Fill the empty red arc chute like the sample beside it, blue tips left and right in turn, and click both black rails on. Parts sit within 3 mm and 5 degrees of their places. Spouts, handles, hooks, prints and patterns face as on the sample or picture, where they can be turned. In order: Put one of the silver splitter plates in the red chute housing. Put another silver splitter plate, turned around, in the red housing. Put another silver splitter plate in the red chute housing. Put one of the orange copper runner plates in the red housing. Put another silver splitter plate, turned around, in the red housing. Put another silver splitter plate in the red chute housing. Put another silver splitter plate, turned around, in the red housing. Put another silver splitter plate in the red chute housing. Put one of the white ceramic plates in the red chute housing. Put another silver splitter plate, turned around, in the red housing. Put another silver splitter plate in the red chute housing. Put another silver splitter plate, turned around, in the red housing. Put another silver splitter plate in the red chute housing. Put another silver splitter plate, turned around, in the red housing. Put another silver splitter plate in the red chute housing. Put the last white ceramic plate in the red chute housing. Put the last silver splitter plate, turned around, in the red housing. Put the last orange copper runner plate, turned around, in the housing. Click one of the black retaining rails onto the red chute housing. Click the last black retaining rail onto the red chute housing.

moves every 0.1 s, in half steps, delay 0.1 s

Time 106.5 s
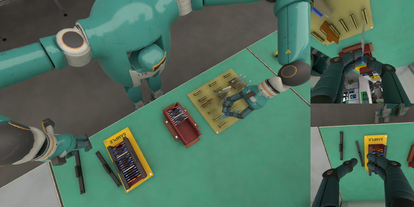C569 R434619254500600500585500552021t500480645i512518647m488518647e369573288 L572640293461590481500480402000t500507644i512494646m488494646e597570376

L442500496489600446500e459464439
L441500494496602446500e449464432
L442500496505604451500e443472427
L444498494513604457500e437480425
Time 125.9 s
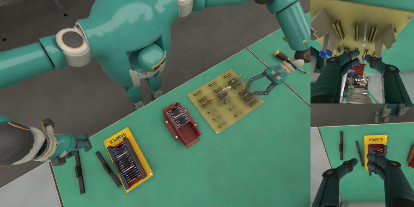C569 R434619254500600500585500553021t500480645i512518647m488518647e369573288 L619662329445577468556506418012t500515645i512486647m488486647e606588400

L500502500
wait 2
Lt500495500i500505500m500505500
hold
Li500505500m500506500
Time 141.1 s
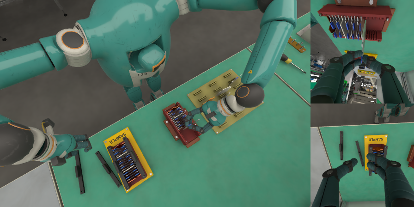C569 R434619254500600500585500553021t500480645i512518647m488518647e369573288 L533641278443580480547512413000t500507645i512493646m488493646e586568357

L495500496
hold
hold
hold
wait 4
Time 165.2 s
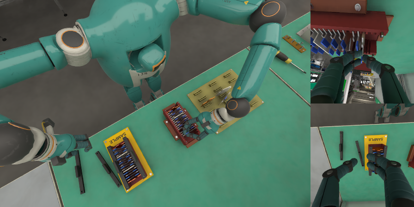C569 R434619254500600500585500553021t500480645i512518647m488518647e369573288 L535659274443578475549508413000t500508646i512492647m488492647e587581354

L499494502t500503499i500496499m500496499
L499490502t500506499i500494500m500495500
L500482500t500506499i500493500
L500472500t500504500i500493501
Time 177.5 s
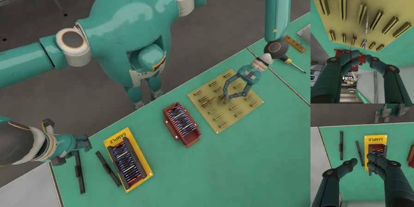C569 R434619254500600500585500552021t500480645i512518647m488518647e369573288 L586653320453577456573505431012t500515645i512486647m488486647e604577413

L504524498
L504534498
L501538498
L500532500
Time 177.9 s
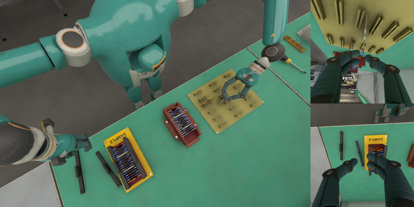C569 R434619254500600500585500553021t500480645i512518647m488518647e369573288 L587660320453577456573505431012t500515645i512486647m488486647e605580411

L500522500
hold
hold
hold
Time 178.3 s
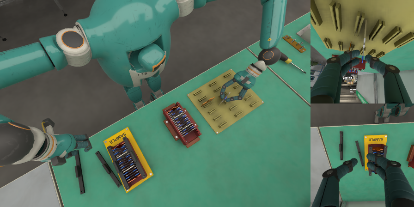C569 R434619254500600500585500553021t500480645i512518647m488518647e369573288 L587663320453577456573505431012t500515645i512486647m488486647e605581410

Lt500496500i500506499m500505500
hold
Lt500496500i500506500m500505500
Lt500496500i500505500m500505500
Lt500496500i500504500m500505500
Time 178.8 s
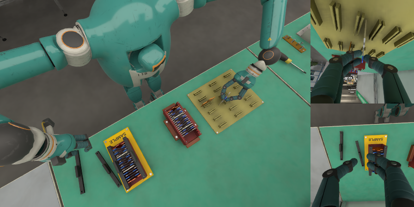C569 R434619254500600500585500552021t500480645i512518647m488518647e369573288 L587663320453577456573505431002t500511645i512492647m488491647e605581410

Lt500496500m500505500
Lt500496498i500504498m500503498
Lt500487493i500511495m500510495
Lt500478487i500517491m500516491
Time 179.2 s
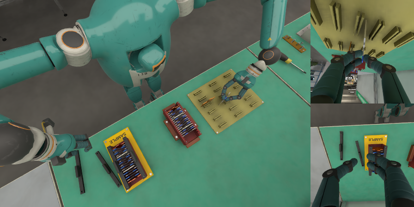C569 R434619254500600500585500552021t500480645i512518647m488518647e369573288 L587663320453577456573505431000t500509645i512494647m488493646e605581410

Lt500477486i500519490m500518490
Li500519490
hold
L500494500
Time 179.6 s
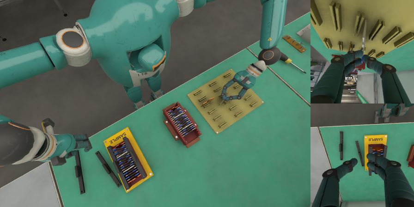C569 R434619254500600500585500553021t500480645i512518647m488518647e369573288 L587663320453577456573505431000t500508644i512495646m488494646e605581410

L500484500
L498458499500500497500
L497424498499504494500
L487410490495518483500e489458511
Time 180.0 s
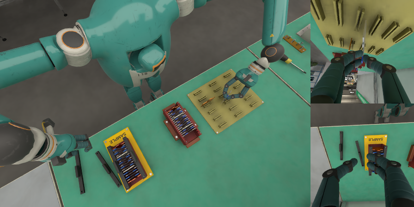C569 R434619254500600500585500553021t500480645i512518647m488518647e369573288 L587653320454577456572503431000t500508644i512495646m488494646e604577413

L476418479490538464500
L463442466486560446500
L455470457487578436500
L452490455491588434500
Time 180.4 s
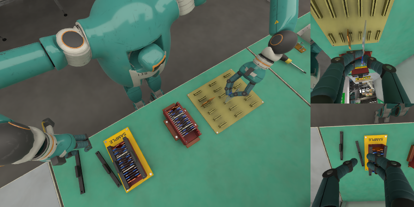C569 R434619255500600500585500552021t500480645i512518647m488518647e369573288 L580641313468588466533476408000t500508644i512495646m488494646e602569405

L450498453494594437500e483470402
L450498453499596440500e472468394
L449500455506598444500e462472389
L447500454514600447500e452478383
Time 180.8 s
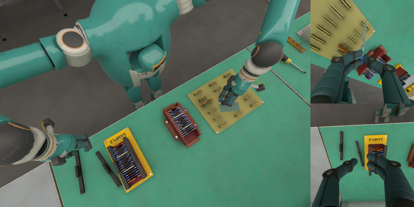C569 R434619255500600499585500553021t500480645i512518647m488518647e369573288 L569640303492598481453480414000t500508644i512495646m488494646e596563382

L449500452521602450500e441484380
L451500452526600457500e432490386
L450500453534602460500e420496389
L450500453540602465500e412504395
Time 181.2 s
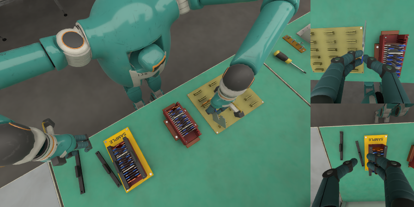C569 R434619254500600500585500553021t500480645i512518647m488518647e369573288 L559640293518598498405517473000t500508644i512495646m488494646e582561357

L449502452548600469500
L449506452554598474500
L449502452560596479500
L452502457562588483500
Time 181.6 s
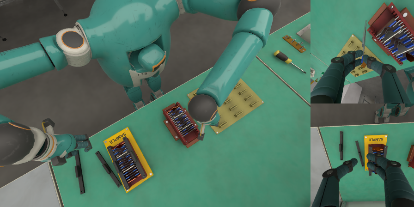C569 R434619254500600500585500553021t500480645i512518647m488518647e369573288 L549640283542590515420528552000t500508644i512495646m488494646e559566336

L457502461557574486500
L469502471543554491500
L486502486524528496500
L497502495510512500500
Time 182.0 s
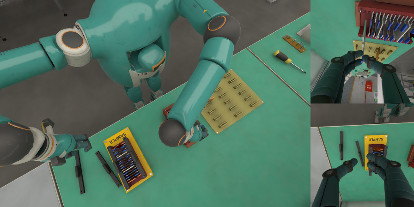C569 R434619254500600500585500553021t500480645i512518647m488518647e369573288 L542640277555580524450509586000t500508644i512495646m488494646e542574327

hold
L498500499
hold
hold
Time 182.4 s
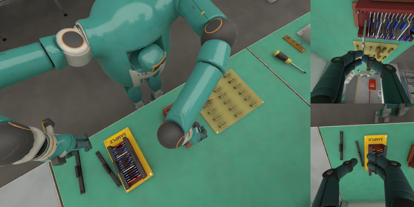C569 R434619254500600500585500553021t500480645i512518647m488518647e369573288 L542641276555580524451508587000t500508644i512495646m488494646e542575327

hold
hold
Lt500479488i500520489m500517491
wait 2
L503506500
L503514500500500497500
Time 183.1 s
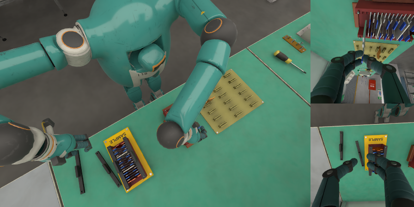C569 R434619254500600500585500552021t500480645i512518647m488518647e369573288 L542641276555580524451508587000t500508644i512495646m488494646e542575327

L502522501
L500526500
L500528500
L500526500
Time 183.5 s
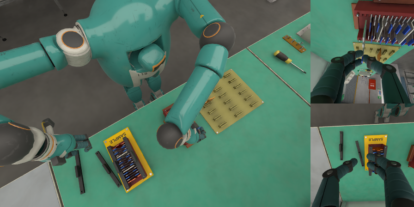C569 R434619254500600500585500552021t500480645i512518647m488518647e369573288 L542646276556579524451509587000t500508644i512495646m488494646e542578326

L500518500
L500512500
L500510500
L500510500501500498500
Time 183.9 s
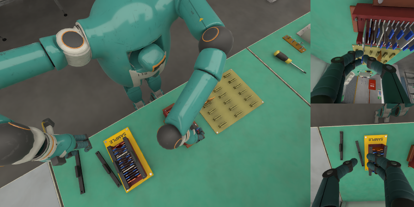C569 R434619254500600500585500553021t500480645i512518647m488518647e369573288 L542650276556579524451509587000t500508644i512495646m488494646e542580326

L498512499502500497500
L497516498502502497500
L497522498501500496500
L496526499
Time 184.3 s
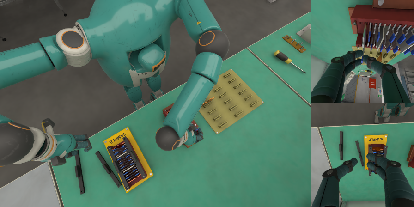C569 R434619254500600500585500552021t500480645i512518647m488518647e369573288 L542653276558577525451509587000t500508644i512495646m488494646e539583325

L498524499
L500520500
L500514500
L500508500
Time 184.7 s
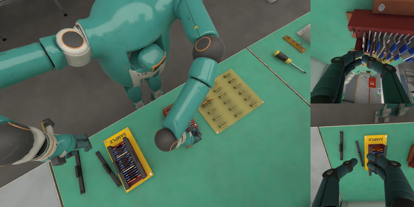C569 R434619254500600500585500553021t500480645i512518647m488518647e369573288 L542658276559577525451509587000t500508644i512495646m488494646e538586324

hold
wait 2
Lt500489495i500510495m500509496
L500496500t500501500i500501500m500501500
Lt500502500i500499500m500499500
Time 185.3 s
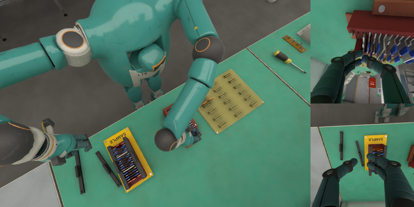C569 R434619254500600500585500553021t500480645i512518647m488518647e369573288 L542658276559577525451509587000t500508644i512495646m488494646e539586324

L500496500t500502500i500497500m500497500
L500496500t500503500i500496500m500496500
L500492500m500496500
L500482500i500496500m500496500
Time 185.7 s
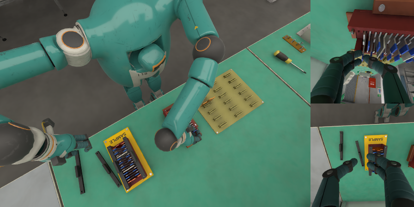C569 R434619254500600500585500552021t500480645i512518647m488518647e369573288 L542657276559577525451509587004t500512645i512491646m488491646e539586324

L500470500i500496500m500497500
L502462504496494499500t500501500i500496500
L507462511487484500500t500502500m500498500
L516474522470462499500e542454518
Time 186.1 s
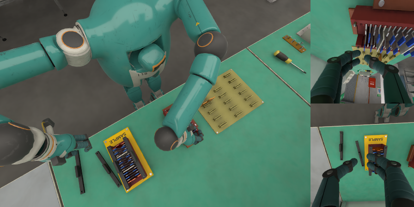C569 R434619254500600500585500553021t500480645i512518647m488518647e369573288 L542651277558578524449512585009t500513645i512487647m488487646e541580326

L523490536454438500500
L527496544446420501500
L530496546443412501500
L531498548444408500500
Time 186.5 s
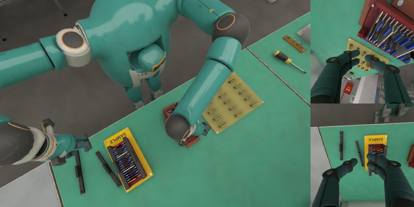C569 R434619254500600500585500553021t500480645i512518647m488518647e368573288 L547648284547585521417535543012t500515645i512486647m488486646e557570333

L530500549450404502500
L530500549453402504500e565466556
L531498548458400505500e560466560
L531498548462398506500
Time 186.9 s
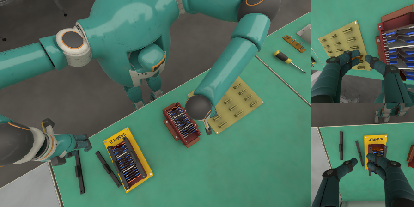C569 R434619254500600500585500553021t500480645i512518647m488518647e368573289 L553648295533593516414536464012t500515645i512486647m488486646e571563345

L531500548467398507500
L531498548470398509500
L531498548474396510500e550482572
L531500548479394511500e543484572
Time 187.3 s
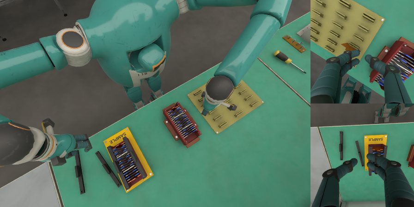C569 R434619254500600500585500553021t500480645i512518647m488518647e369573288 L559648305516598511465516408012t500515645i512486647m488486646e583559360

L531502548483394512500e540490572
L528512542490406513500e535498563
L521524534493422512500
L514528521497448508500
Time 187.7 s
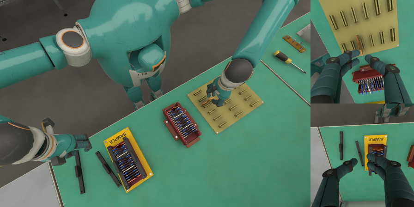C569 R434619255500600500585500552021t500480645i512518647m488518647e368573288 L565650315501600506536505407012t500515645i512486647m488486646e591558374

L507522511499476504500
L502514504
L502504501500498500500
L500500500
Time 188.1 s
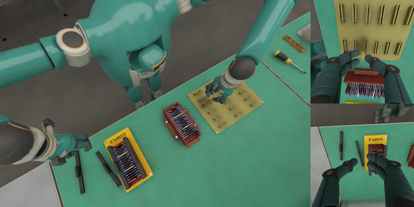C569 R434619254500600500585500552021t500480645i512518647m488518647e369573288 L567654317497600504552505415012t500515645i512486647m488486646e593560376

hold
hold
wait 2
L498512499
L500524497503502500500
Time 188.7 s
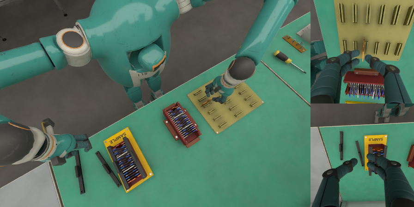C569 R434619254500600500585500553021t500480645i512518647m488518647e369573288 L567654317497600504552505415012t500515645i512486647m488486646e593560375

L501534498
L501538498
L500532500
L498520499
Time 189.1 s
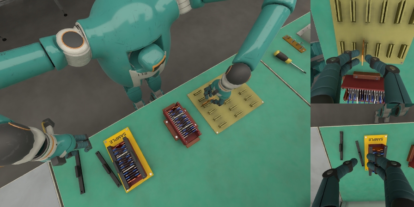C569 R434619254500600500585500553021t500480645i512518647m488518647e369573288 L567662317498600506551506414012t500515645i512486647m488486646e593564372

L500510500
hold
hold
hold
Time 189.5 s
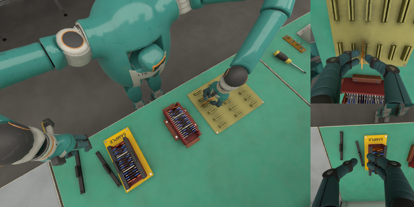C569 R434619254500600500585500553021t500480645i512518647m488518647e369573288 L567664317498600506551506414012t500515645i512486647m488486646e593564371

Lt500496500i500505500m500504500
hold
Li500505500
Lt500496501i500505500m500504501
Lt500496501i500505500m500504501
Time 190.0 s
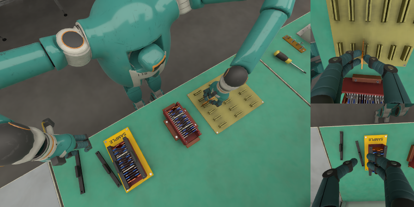C569 R434619254500600500585500553021t500480645i512518647m488518647e369573288 L567664317498600505551506414003t500511645i512491647m488490646e593564371

Lt500496500i500505500m500505500
Lt500496498i500504498m500503498
Lt500487493i500510495m500510495
L500494500t500479487i500517491m500516491
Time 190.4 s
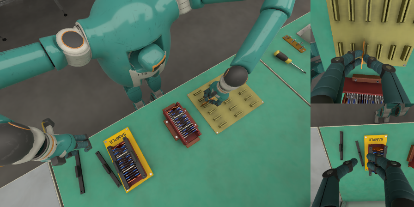C569 R434619254500600500585500553021t500480645i512518647m488518647e369573288 L567664317498600505551506414000t500509645i512494647m488493646e593564371

L500484500t500476486i500518490m500518491
L498458499500502500500i500519490m500518491
L498424496500508500500
L493410487497526500500e490460523
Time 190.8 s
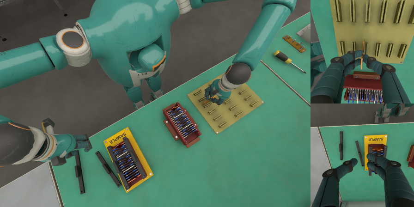C569 R434619254500600500585500553021t500480645i512518647m488518647e369573288 L566654317498600505549506413000t500507644i512494646m488493646e592560374

L484422475496552502500t500478487e486470504
L476446463496578502500
L470474454494594501500
L471492449494602501500
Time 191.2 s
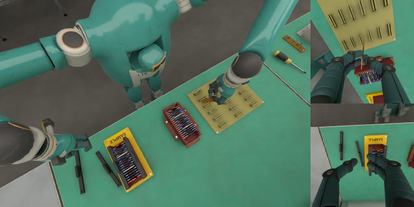C569 R434619254500600500585500552021t500480645i512518647m488518647e369573288 L562642309499600502498502400000t500507644i512494646m488493646e590558372

L470500451494606501500e487518459
L468500450493608499500e484516459
L468498450491606498500e484518459
L468502450494604498500e485524458
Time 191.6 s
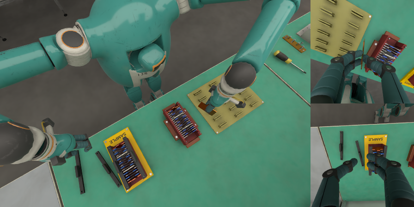C569 R434619254500600500585500553021t500480645i512518647m488518647e369573288 L555642298500600499427499432000t500507644i512494646m488493646e587562363

L470500448494606495500e482522458
L470500448494606495500e481522460
L470498451494606495500e480522461
L470498451495606493500e476522463
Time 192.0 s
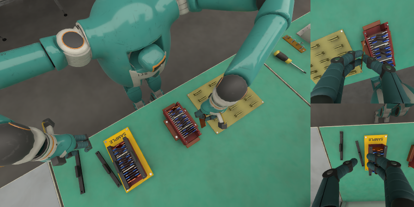C569 R434619254500600500585500552021t500480645i512518647m488518647e369574288 L548642286500600495400501505000t500507644i512494646m488493646e582567353

L468498450495606491500e471522462
L470500451495600491500e473520463
L473502456496592492500e475520467
L479500466498572493500e479514476
